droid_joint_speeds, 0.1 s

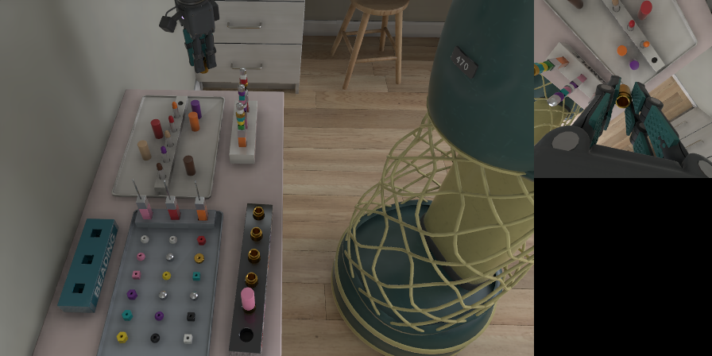R joints 148 37 3 124 -62 -38 28, 582 -373 188, -1 0 -100, 18 -98 0, 19. Torso joints 672. Camera 716 445 796, -20 -57 -79, -94 34 0

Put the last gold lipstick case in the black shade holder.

[-0.06, -0.26, 0.34, 0.10, 0.02, 0.07, 0.23, 1.00, 0.017]
